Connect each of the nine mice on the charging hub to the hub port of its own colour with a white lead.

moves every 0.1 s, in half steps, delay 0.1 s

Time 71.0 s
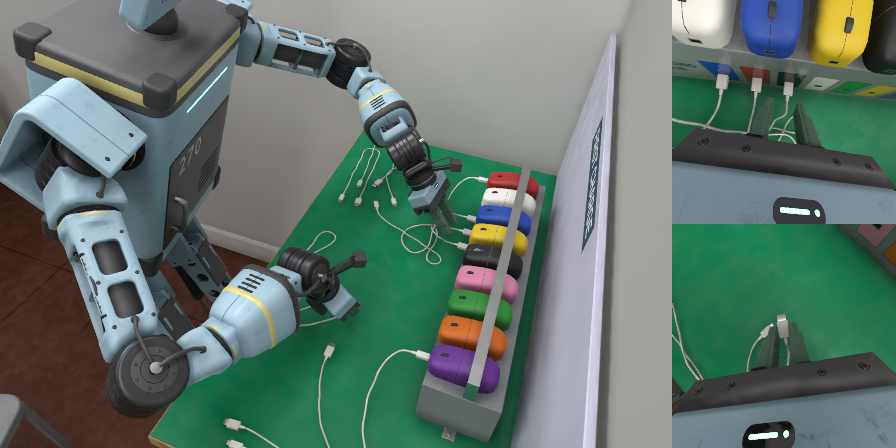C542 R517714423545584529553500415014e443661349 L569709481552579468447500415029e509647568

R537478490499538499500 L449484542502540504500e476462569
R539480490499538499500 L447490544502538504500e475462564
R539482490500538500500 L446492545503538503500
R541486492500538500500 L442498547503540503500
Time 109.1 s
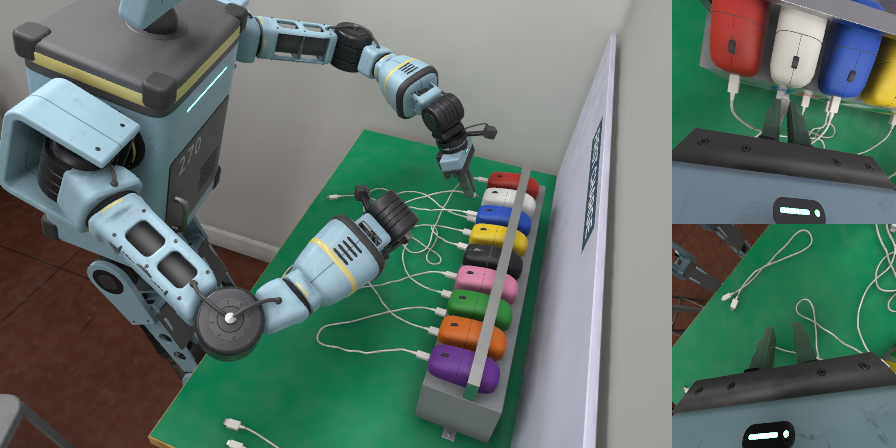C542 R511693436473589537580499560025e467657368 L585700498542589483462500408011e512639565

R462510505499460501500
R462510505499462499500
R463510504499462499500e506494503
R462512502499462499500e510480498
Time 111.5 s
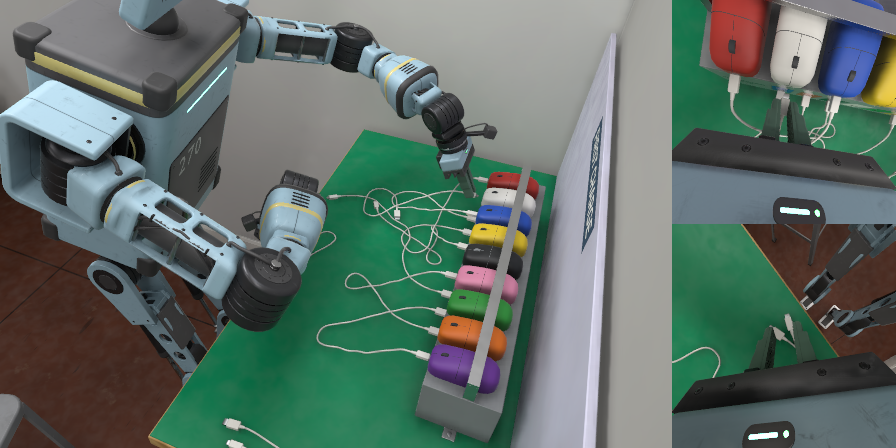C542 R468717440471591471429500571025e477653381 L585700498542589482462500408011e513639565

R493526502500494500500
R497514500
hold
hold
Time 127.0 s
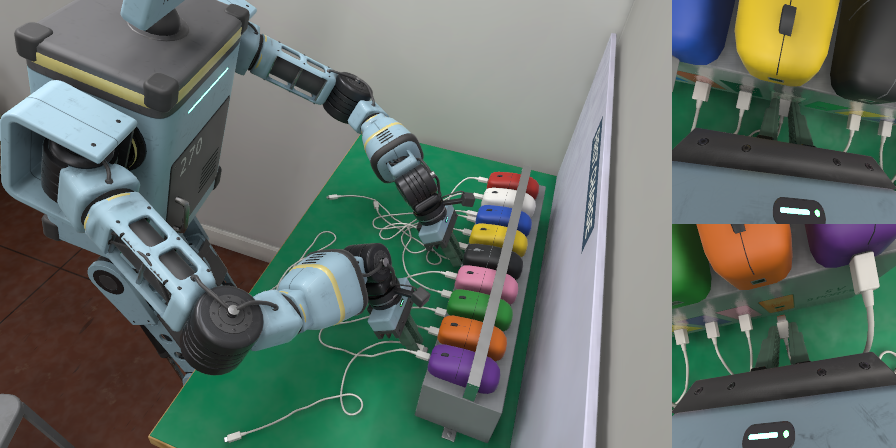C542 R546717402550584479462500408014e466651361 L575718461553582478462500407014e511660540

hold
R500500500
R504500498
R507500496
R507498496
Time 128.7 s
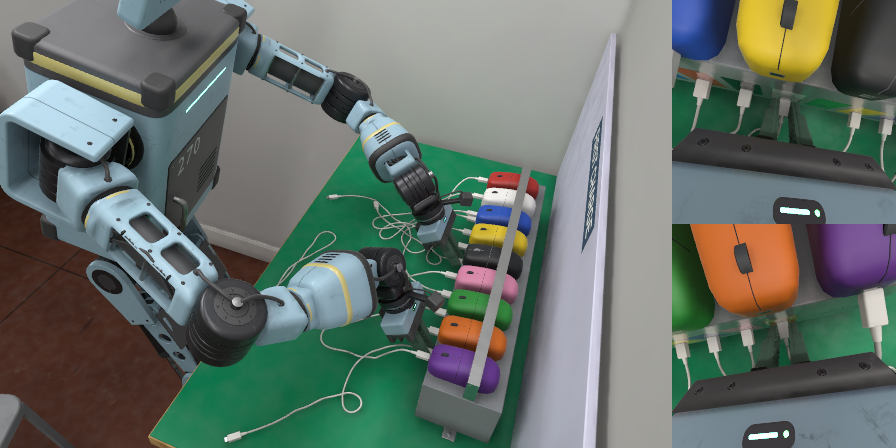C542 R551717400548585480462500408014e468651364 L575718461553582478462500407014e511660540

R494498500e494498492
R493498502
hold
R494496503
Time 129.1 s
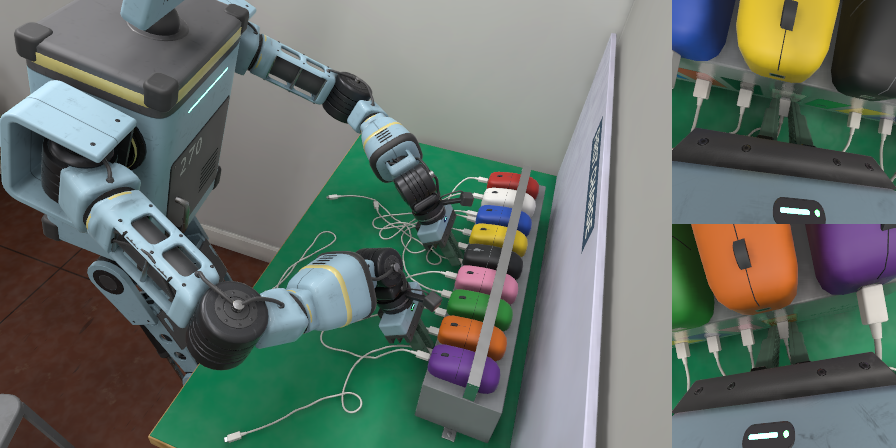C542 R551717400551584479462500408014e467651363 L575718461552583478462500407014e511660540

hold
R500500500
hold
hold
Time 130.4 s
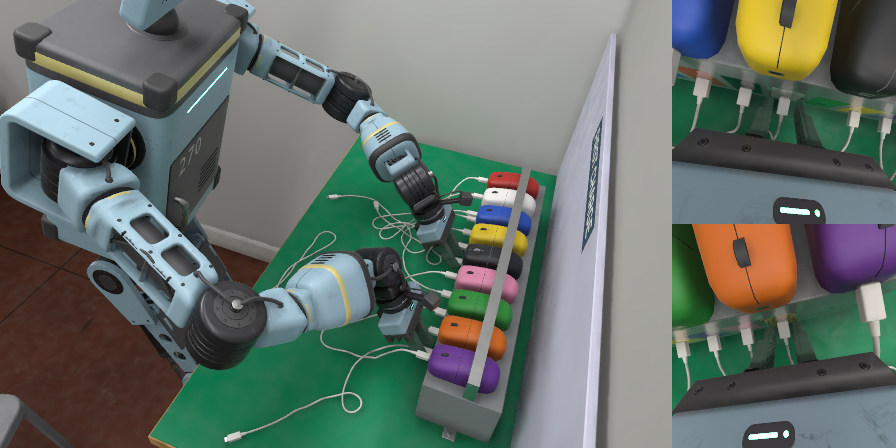C542 R551715400551584479462500408025e467650362 L573718462552582478462500407030e511660542

R482418496 L428468520500512500500
R464412485e479454458 L421462516500520500500
R443422470e463456446 L422464509501530501500
R432446458501508501500e453470448 L425464501501536501500e500476547
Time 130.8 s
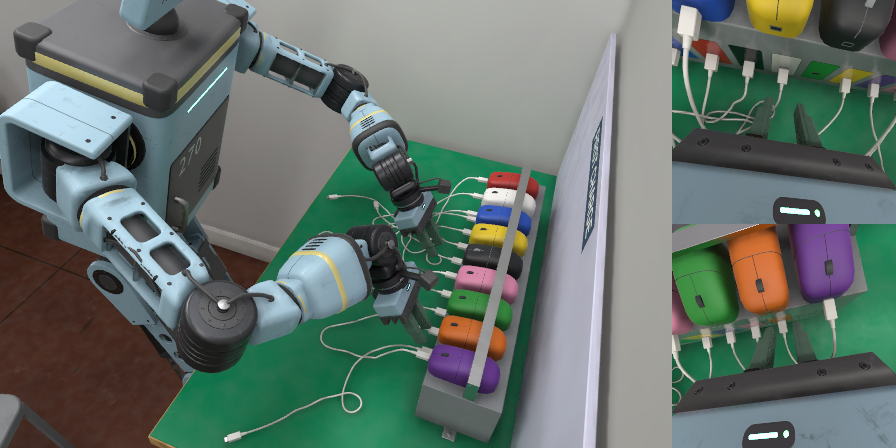C542 R545698398551584479461500408025e462641353 L558711465550582473452500412030e509659555

R429472452502520504500e455484457 L423468494501538501500
R439490459503530506500e470492474 L419470487501538501500
R452500469504534507500 L415476483503536503500
R463504476506538508500 L413478478501536501500
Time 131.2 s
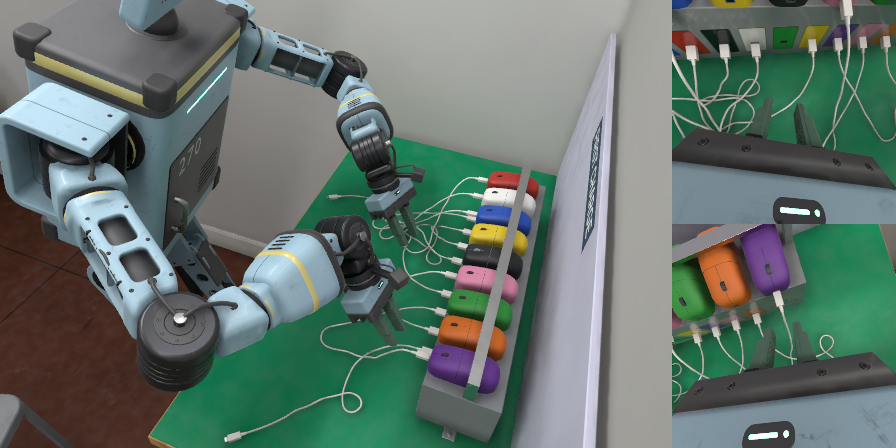C542 R531693389545585473447501415025e455639347 L541704463540583461430500429030e509655561

R467506477506538508500 L409484474501536501500
R470506480504538507500 L407490470501534501500
R471504481504538507500 L404494467501534501500e505500483
R473504482506536505500 L403502466501534501500e506502476
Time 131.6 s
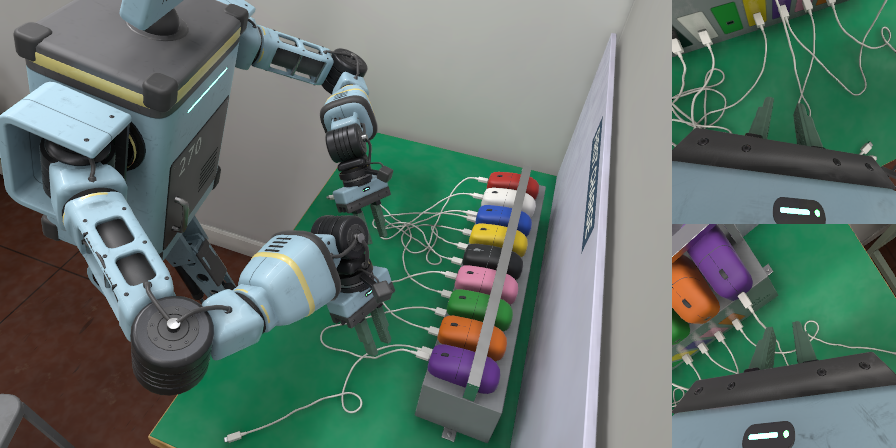C542 R524694384531589466426500433025e454641347 L521701458528583453414500449030e509655560

R473506482507536504500 L403506463501534501500
R471508481507538504500 L403514460501534501500
R473506482509538505500 L406518460501532501500
R473506482507536504500e491500495 L410526462501532501500
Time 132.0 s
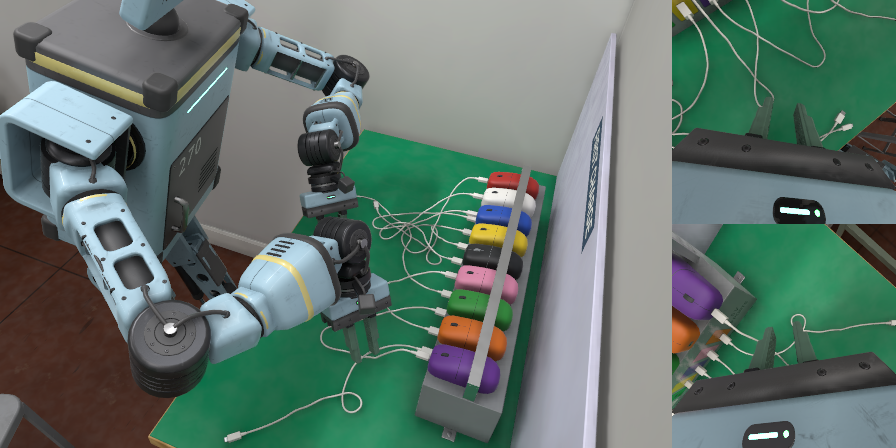C542 R518695380518591464410501456025e453642346 L500703450515584448404500472030e510659552

R471508484507536504500e490500493 L411534463501534501500
R470508482509538503500e486504492 L416542464503534500500
R470510482509538503500e481506491 L421548464503532500500
R470508482507536501500 L437554471500526500500
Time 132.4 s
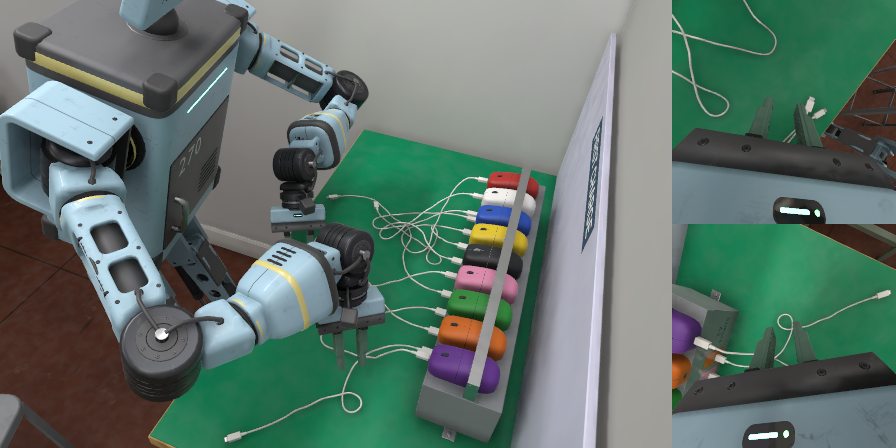C542 R511697377506594466402500483025e450643344 L482710442502585447400500496030e508664541

R471510484508536500500 L454556479500518500500
R470510485508538500500 L471548489500510500500
R470508485508538500500 L489532495
R470510485508536500500 L497516500
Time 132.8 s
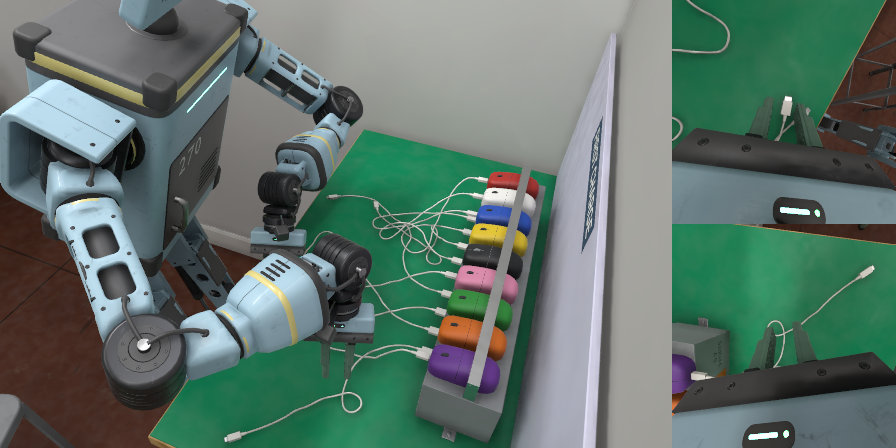C542 R505699373497596472401500510025e445644342 L473721438496585447400500508030e505669538

R470510485507536498500 L500506500
R470510485508536497500
R469512487508536497500
R470512488508538497500
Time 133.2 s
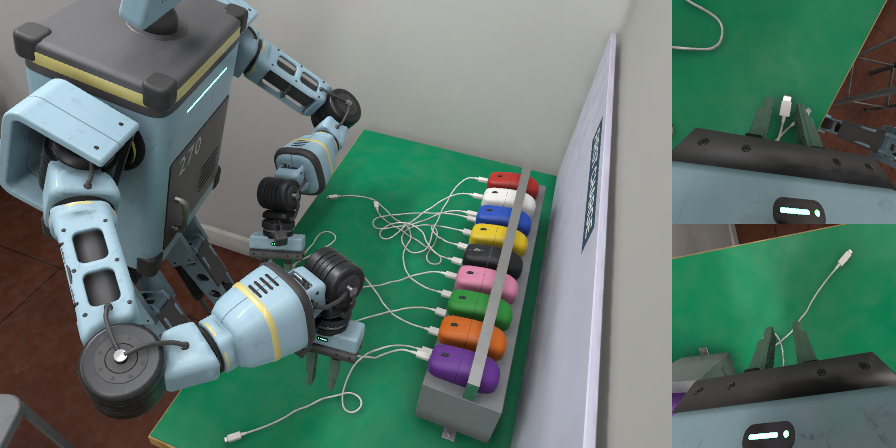C542 R498701370492598479407500537025e438645339 L473722438496585447400500508030e505670538

R470512488507538496500e466492484
R471510487507536496500
R470510488507536496500
R470512488507536496500
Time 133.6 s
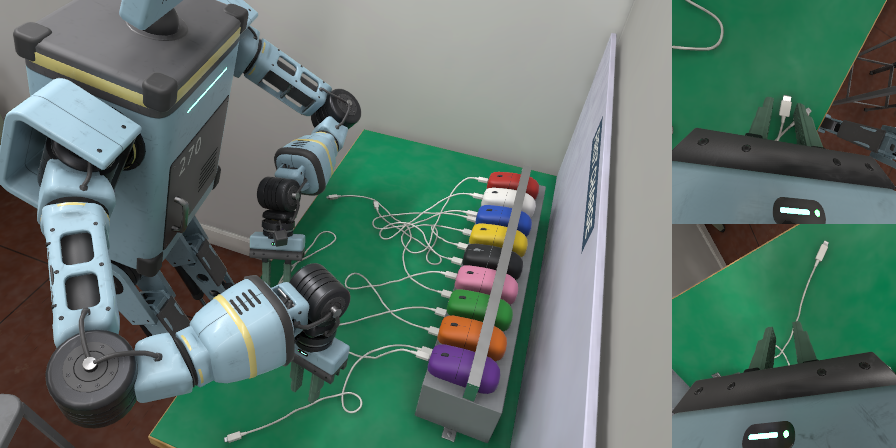C542 R492703367490599487421500561025e430644336 L473722438496585447400500508030e505670538

R470514491505536494500e456506491
R477510495504528496500e458536501
R483506495503520497500e462564514
R484508496503514497500e467570521
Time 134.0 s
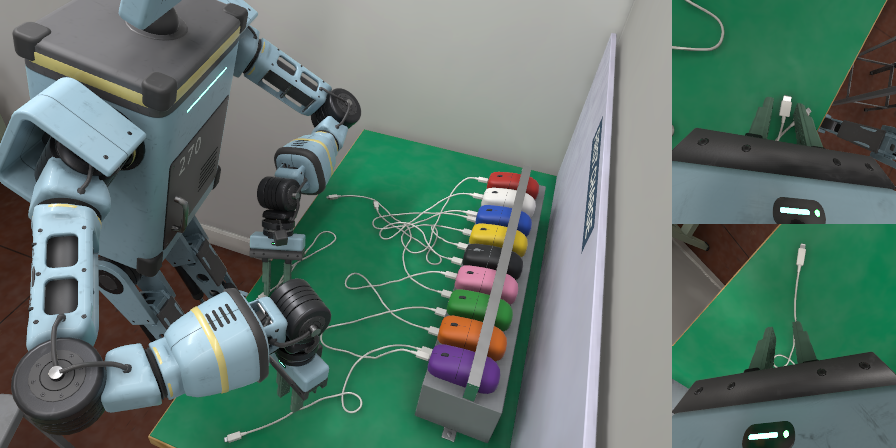C542 R487705366492599493437500578025e421651336 L473722438496585447400500508030e505670538

R486506495503514497500e468562522
R487506493501514499500e472554523
R484508493501514499500e472554526
R474512492501520496500e460568536
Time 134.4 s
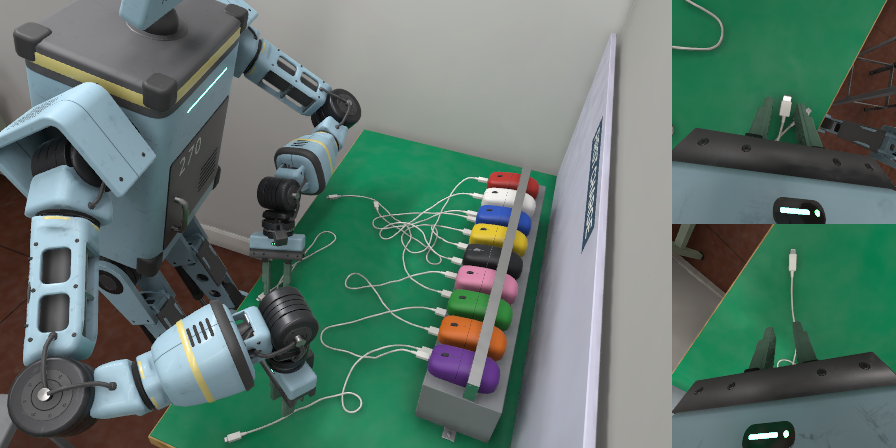C542 R484707364493600496446500584025e415663341 L473722438496585447400501508030e505670538

R463518490503526494500e448578550
R446526485501526496500e429560543
R426536479500520497500e409524527 L500498500
R423546485500512497500e404502514
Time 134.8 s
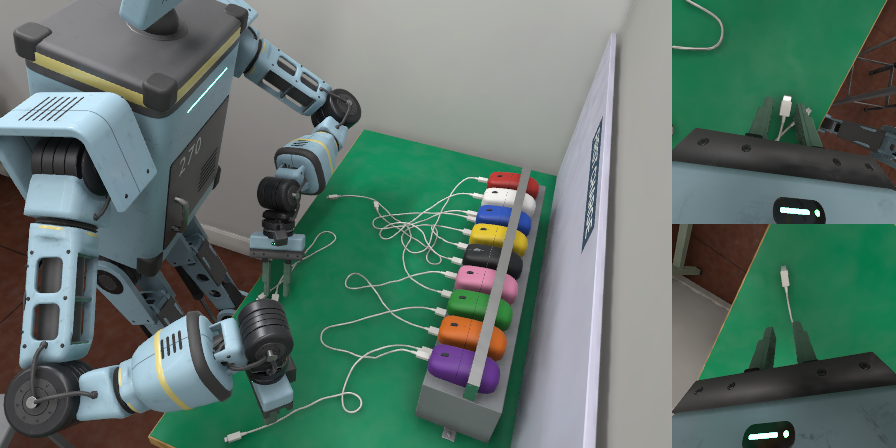C542 R474711362496600498461500592025e400675349 L473722438496585447400500508030e505670538

R435548493
R456544500500502500500
R479532499
R494520500
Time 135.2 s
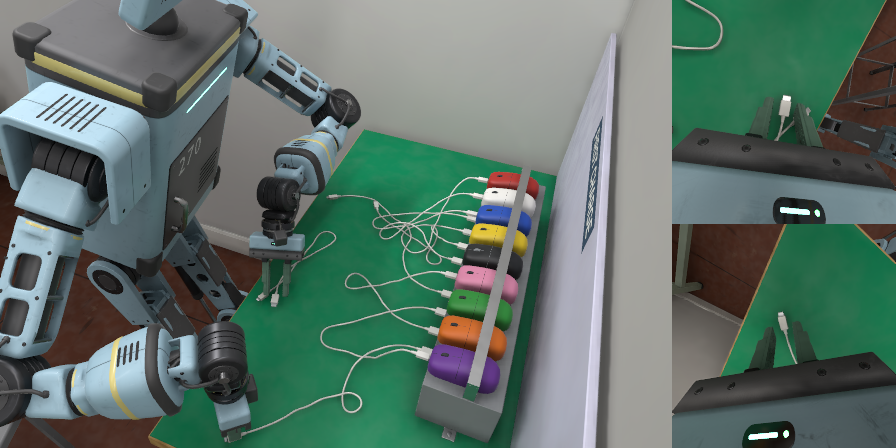C542 R462721360497600499464500593025e387674351 L473722438496585447400500508030e505670538

hold
hold
hold
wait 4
R506508500 L498502496500500500491
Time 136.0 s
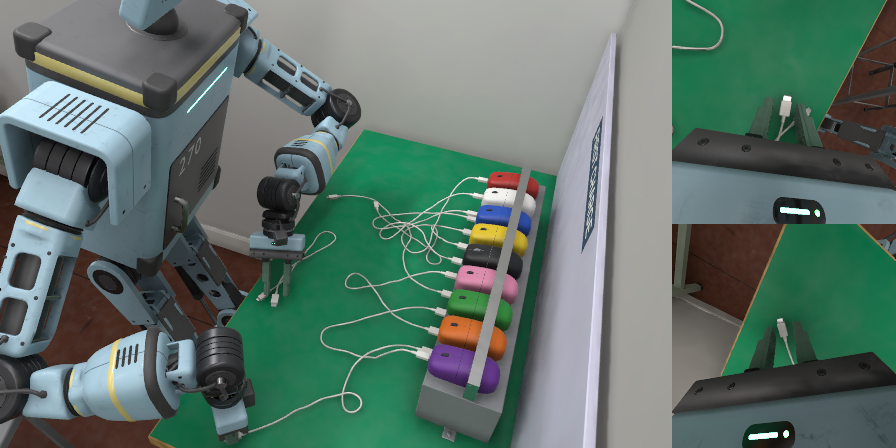C542 R462722360497600499464500593025e387674352 L473722438496585447400500508030e505670538

R508516500 L495506490
R507522498 L495510487501498501500
R504520498500502500500 L495514490
R503516500 L497516494
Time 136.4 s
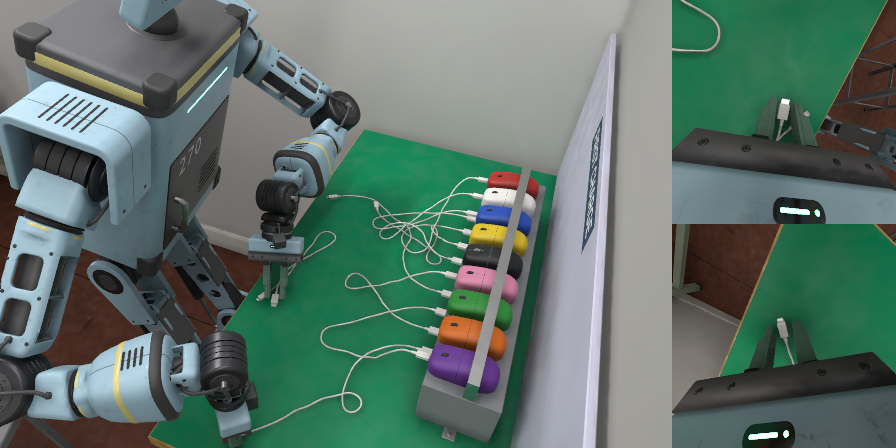C542 R463726360497600499465500594025e388676353 L472724436496585448400500507021e504671535

R500510500 L499516499e499502499
R500506500 L502512504
R500506500501500501475 L503506508
L502506510
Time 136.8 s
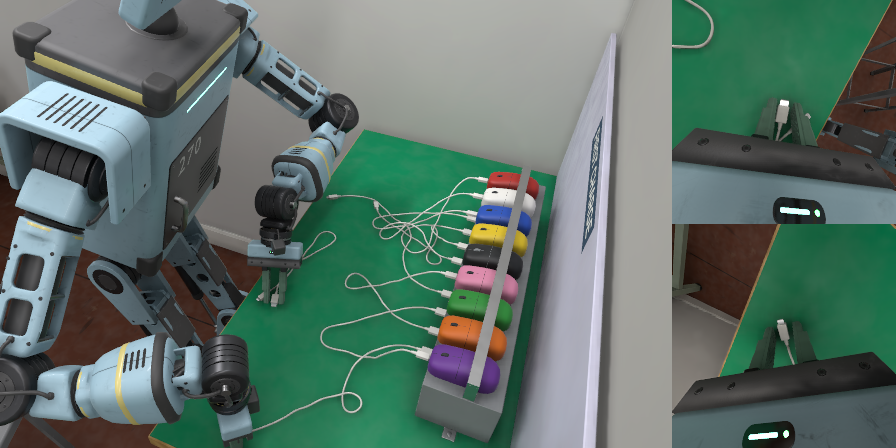C542 R463727360497600499465500594025e388676353 L472726436496585447400500507021e503672536

L503510508
hold
L502510507501500499479
hold
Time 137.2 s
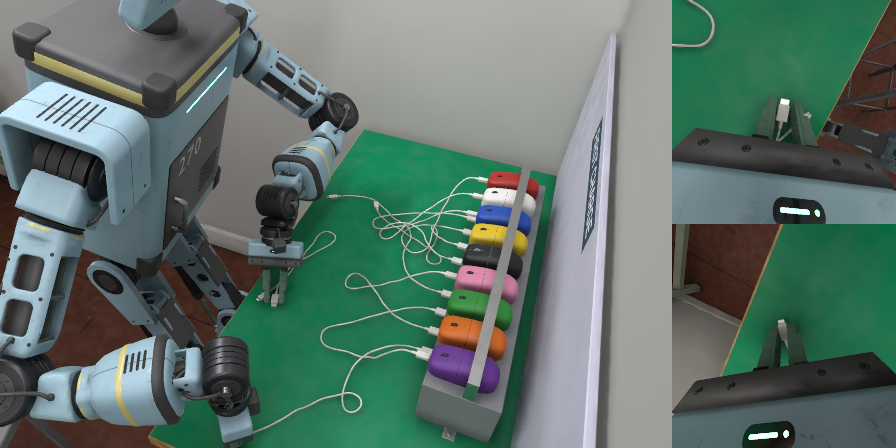C542 R464727359497600498466500594011e389676353 L472726436496584446400500507021e503672537

hold
hold
hold
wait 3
R500492506501496501500 L506504497
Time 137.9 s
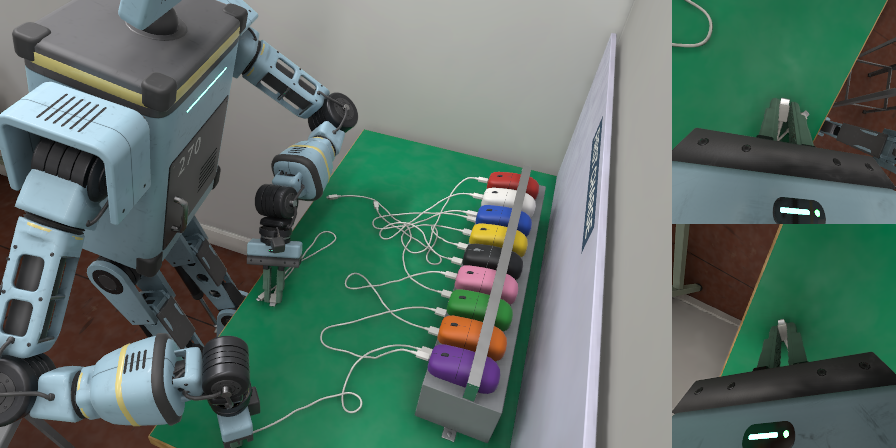C542 R464727360497600499466500594011e389676353 L471726436495584446400499508014e503672537

R505476510501492501500 L505498489
R520454514500482500500 L506498479
R529446519500472500500 L504500476500500500510
R536450523500466500500 L502502486500500500509
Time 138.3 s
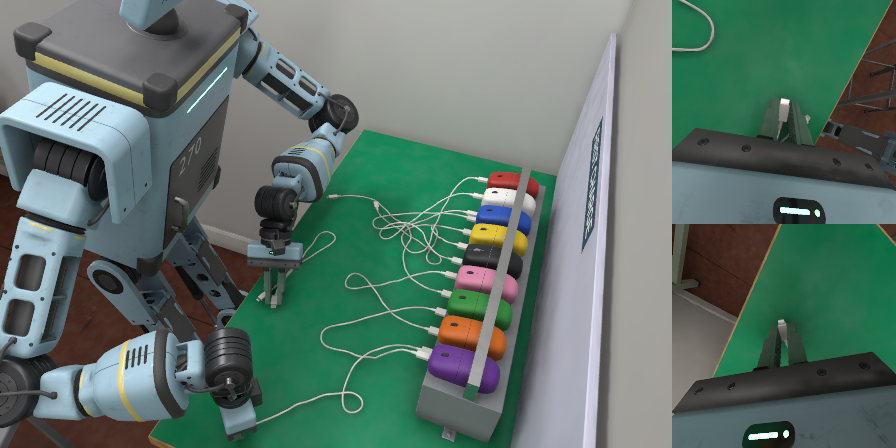C542 R466720362497600498456500590011e393675350 L472726434496585447400500507014e503672533

R538460527500462500500 L501500496
R540464527500460500500 L502500504
R542466529500462500500e559494490 L502500507
R546466530500462500500e563482483 L500500508
